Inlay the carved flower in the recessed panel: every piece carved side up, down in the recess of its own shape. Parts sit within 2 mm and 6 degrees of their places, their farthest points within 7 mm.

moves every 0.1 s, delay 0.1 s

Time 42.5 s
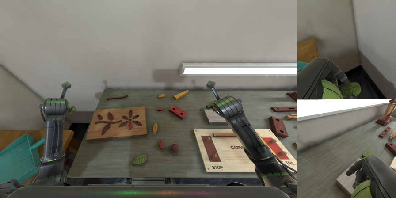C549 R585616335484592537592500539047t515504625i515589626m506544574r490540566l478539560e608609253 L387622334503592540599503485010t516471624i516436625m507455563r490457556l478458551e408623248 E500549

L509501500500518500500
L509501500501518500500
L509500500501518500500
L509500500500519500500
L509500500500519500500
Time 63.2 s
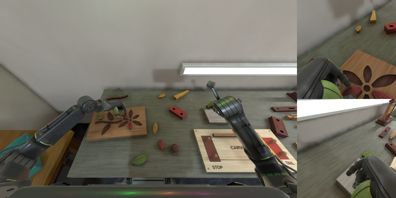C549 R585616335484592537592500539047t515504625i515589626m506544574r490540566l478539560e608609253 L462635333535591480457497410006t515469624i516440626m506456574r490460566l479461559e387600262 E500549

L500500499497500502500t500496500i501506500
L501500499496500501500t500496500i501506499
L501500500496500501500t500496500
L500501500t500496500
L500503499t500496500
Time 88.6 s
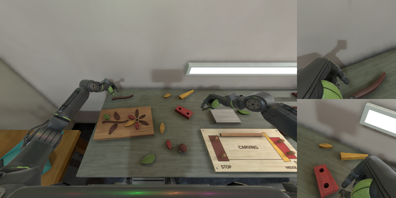C549 R581617335462592498495500600000t515538624i516556626m506543574r490540566l479539560e631572241 L442635380540592502500502400014t515473625i515432626m507456574r490460566l479461559e399599282 E500549

R503499500
hold
hold
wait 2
R499499498 L499498499
R498499498 L499498498
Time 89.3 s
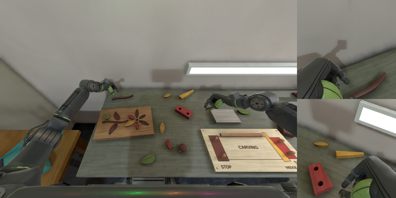C549 R585617335463593498496500600000t515538624i516556626m506543574r490540566l479539560e632570241 L442635380540592502500502400014t515473625i515432626m507456574r490460566l479461559e399599282 E500549

hold
hold
hold
L505502500
L510505500
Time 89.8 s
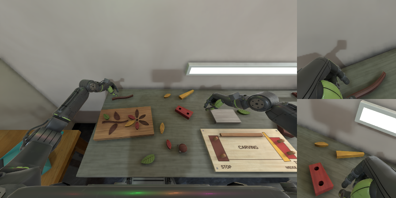C549 R584617335463593498496500600000t515538624i516556626m507543574r490540566l479539560e632570241 L442635379540592502501502400014t515473625i515432626m507456574r490460566l479461559e399599281 E500549

L515509500
L516513501
L512515501
L506515500
L501513499
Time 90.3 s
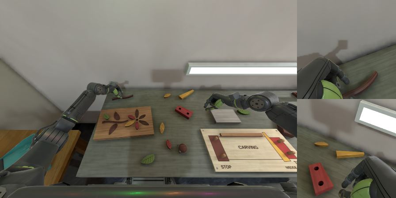C549 R584617335463593498496500600000t515538624i516556626m506543574r490540566l479539560e632570241 L449641380540592502500502400014t515473625i515432626m507456574r490460566l479461559e403602282 E500549

L500510499
L500505499
hold
hold
Lt500494500i500506500
hold
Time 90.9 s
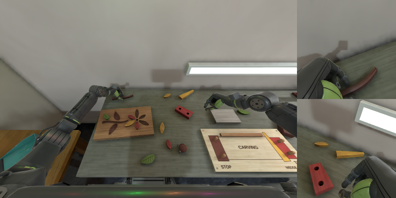C549 R584617335463593498496500600000t515538624i516556626m506543574r490540566l479539560e632570241 L449645380540592502500502400014t515473625i515432626m507456574r490460566l479461559e405604282 E500549

Lt500495500i500507500
Lt500495500i501506500
Lt500495500i501506500
Lt500495500i501507500
Lt500497499i500505499
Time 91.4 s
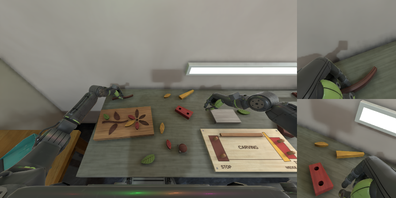C549 R584617335463593498496500600000t515538624i516556626m506543574r490540566l479539560e632570241 L449645380540592502500502400002t515465625i516441627m507456574r490460566l479461559e405604282 E500549

Lt500493497i501509496m500500498r500499498l500499499
Lt501489496i502512495m500500497r500500497l501500497
Lt501488496i502510495m500500497r500500497l501499497
Lm500500497r500500497
Lt501490497m500500497r500500497l501500498
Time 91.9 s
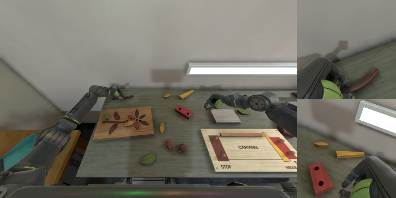C549 R584617335463593498496500600000t515538624i516556626m506543574r490540566l479539560e632570241 L449645380540592502500502400000t515465624i516443626m507456571r490460563l479461556e405604282 E500549

Lm500500497r500500497l500500498
L499497499
L499489499m500500497r500500497l500500498
L499478498
L499468493500501500500m500500497r500499497l500499498
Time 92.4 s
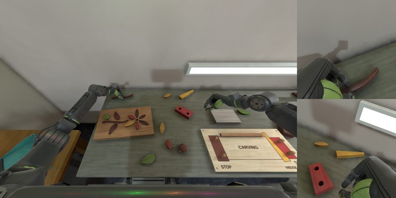C549 R584617335463593498496500600000t515538624i516556626m506543574r490540566l479539560e632570241 L449642380540592502501502400000t515465624i516443626m507456567r491460559l479460553e404603282 E500549

L499463484
L499467469500502500500m500500497r499499499l500499499
L498477455499503500500
L498488448499504499500t502490497m500499498r499499499l500499499e470495468
L498495446499504499500
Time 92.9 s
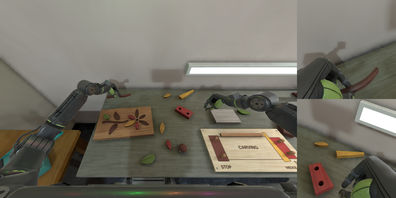C549 R584617335462593498496500600000t515538624i516556626m507543574r490540566l479539560e632570241 L449627364540592501497502400001t515465624i516443626m507456563r490459557l478459552e394600275 E500549

L498498446498504500500
L499499446498504500500r500498499
L499501447499503499500
L499502451499503499500
L499508460499503500500
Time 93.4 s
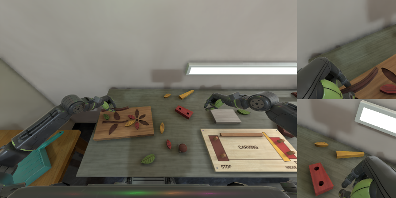C549 R584617335463593498496500600000t515538624i516556626m506543574r490540566l479539560e632570241 L448626335541591497492501400001t515465624i516443626m507455563r490457556l478458551e380594255 E500549

L499513471499503500500
L499516484
L499515495
L499509499
hold
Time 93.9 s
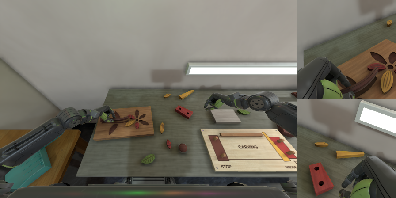C549 R584617335463593498496500600000t515538624i516556626m506543574r490540566l479539560e632570241 L448633325541591495488500401001t515465624i516443626m507455563r490457556l478458551e375590244 E500549

hold
L500499500
L500500500
L499506500500501501500
L497511499500501502500
L498509499500501502500
L499505499
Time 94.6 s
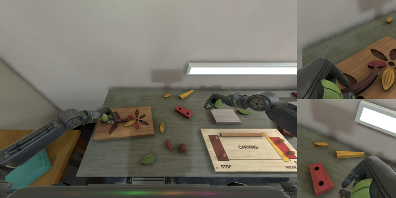C549 R584617335463593498496500600000t515538624i516556626m506543574r490540566l479539560e632570241 L447636325539592495488500401001t515465624i516443626m507455563r490457556l478458551e375591244 E500549

hold
hold
hold
L500500500
L500502500
L500503500
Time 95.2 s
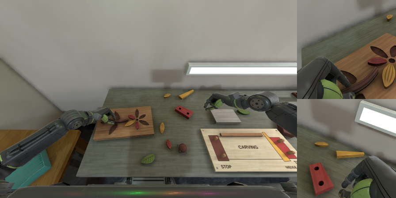C549 R584617335463593498496500600000t515538624i516556626m506543574r490540566l479539560e632570241 L447638324538592494487499401001t515465624i516443626m507455563r490457556l478458551e376591244 E500549

L500504500
L500504500
L500504499i501509497
L500504499
hold
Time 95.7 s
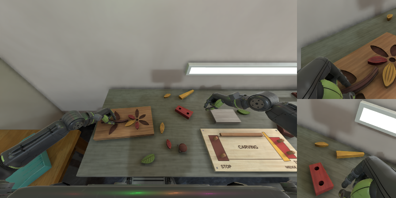C549 R584617335463593498496500600000t515538624i516556626m507543574r490540566l479539560e632570241 L447639325539592495487500401001t516465624i516443625m507455563r490457556l478458551e376592244 E500549

hold
L500502499t501495499i501505499
L500499499t499500500i500501500
L500497500t500502500i500498500
L500495500t500504500i499497500
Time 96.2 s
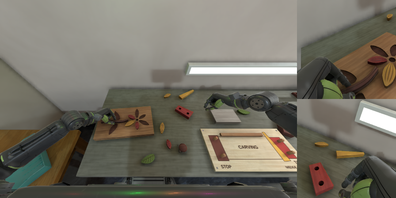C549 R584617335463593498496500600000t515538624i516556626m506543574r490540566l479539560e632570241 L447639324538592495487500401003t515466625i516442626m507455563r490457556l478458551e376592244 E500549

L500490499
L499486499t501501500i500497500m500500501
L499490500t500499500m500500502r500501502l500501501
Lm500501507r500502506l501502505
Lm500501504r500502504l500502504
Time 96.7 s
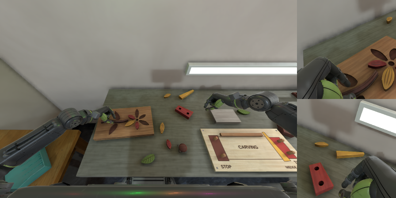C549 R584617335463593498496500600000t515538624i516556626m506543574r490540566l479539560e632570241 L447634325538592495487500401007t516468624i516438626m507455564r490458557l478459552e375590245 E500549

Lm499501507r500501506
Lm499500505r500501505l501501503
Lm500500505r500501505l501501503
L500500500r500500502
Lr500500501l500500502
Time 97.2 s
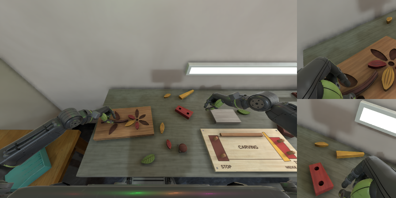C549 R584617335463593498496500600000t515538624i516556626m506543574r490540566l479539560e632570241 L447634325538592495487500401006t515468624i516438626m506456573r490460565l479462558e375590245 E500549

hold
hold
L501500500501501499500t499495500i500507500
L501500500502502498500
L501501499502503498500t500495500i501508500
Lt500495500i501507499
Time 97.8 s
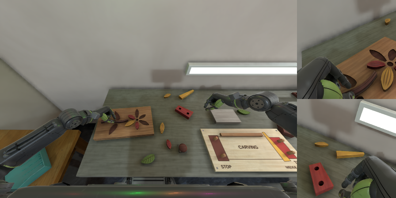C549 R584617335463593498496500600000t515538624i516556626m506543574r490540566l479539560e632570241 L447635325540592495485502401000t515464625i516444626m507456574r490460566l479461559e375590244 E500549

L500501500501501499500t500495500
L500503500t500495500
L499508499t501496499i501505499
L499512498t501495498i501506498m500500498r500500498l500499499
L500515498t500492497i501510497m500500497r500500497l501499498
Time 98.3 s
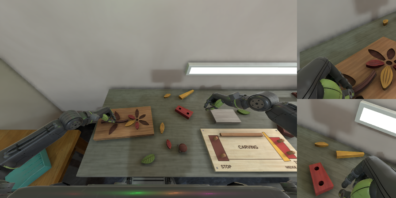C549 R584617335463593498496500600000t515538624i516556626m506543574r490540566l479539560e632570241 L447637325541591496483503401000t516459625i517448626m507456574r490460566l479461559e375590244 E500549

L500516497m500500497r500500497l501499497
L499517497m500500497r500500497
L499515497t499493498m500500497r500500497l500500498
L500506498i502510497m500500497l500500498
L499494500i501509497r500499498l500499498
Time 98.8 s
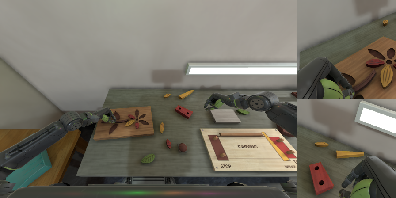C549 R584617336463593498496500600000t515538624i516556626m506543574r490540566l479539560e632571242 L447637325542591497483505401000t516459624i517448626m507456569r490460561l479460555e375591243 E500549

L493486502t500491497i502510496m500500498r500499498
L488481503t500493498i501505498l500499499
L491486501t501488496i502510496m500499498r500499499
Lm500499498r500499498l500500498
Lm500499498l500499498
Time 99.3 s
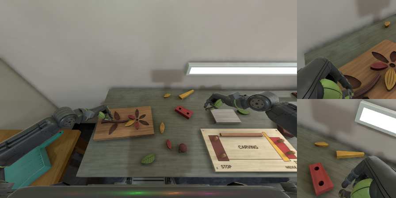C549 R584617335463593498496500600000t515538624i516556626m506543574r490540566l479539560e632570241 L444631325541591496483503401000t515459624i517449625m507456566r490459559l478459553e372585243 E500549

Lm500500498r500499498
L500498500
L503491499500502500500t500497498i500504498m500501502r500500501l501501501
L508485497500504500500t500510500i499489501m500501507r500501504l501502505
L519487494500509500500t500519500i498480500m500501508r500502508l501502507
L530493491500513500500t500518500i499481500m500501507
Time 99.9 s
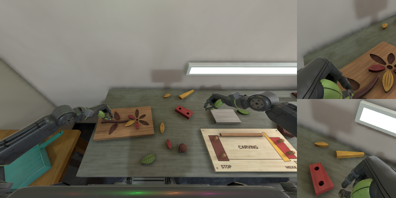C549 R584617335463593498496500600000t515538624i516556626m506543574r490540566l479539560e632570241 L446628325541591495481503402000t515461624i517447625m507456567r490458559l479459553e372584244 E500549

L537497490500516500500i499488500m499500504r500501505l500501504
L540499489500518500500t500504500
L541500489500518500500
L542500488500518500500m500500501
L542499488500518500500
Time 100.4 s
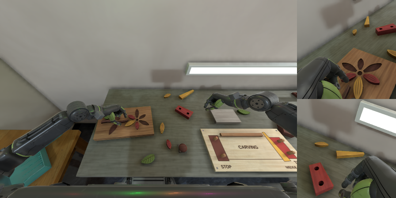C549 R584617335463593498496500600000t515538624i516556626m506543574r490540566l479539560e632570241 L466626319537591483452503412022t515478624i515428626m506457574r491460566l479461560e380595255 E500549

L541499488500518500500
L541499489500518500500
L541499488500517500500
L541500488500517499500
L541500488500518499500
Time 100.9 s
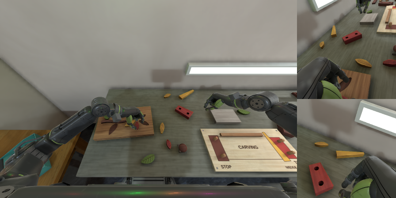C549 R584617335463593498496500600000t515538624i516556626m506543574r490540566l479539560e632570241 L489626312528591471425502434022t515478624i515427626m506457574r490460566l479461560e395604271 E500549

L541499488500518500500
L542499488500518500500
L542499488500518499500
L541500488500517499500
L538505488500516500500
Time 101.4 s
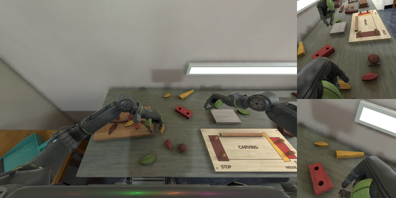C549 R584617335463593498496500600000t515538624i516556626m506543574r490540566l479539560e631570241 L512626305517591463407503464022t515478624i515427626m506457574r490460566l479461560e416608285 E500549

L533510489500514500500
L521515493500509499500
L509517497501504499500
L501511498
L499503499500500500500
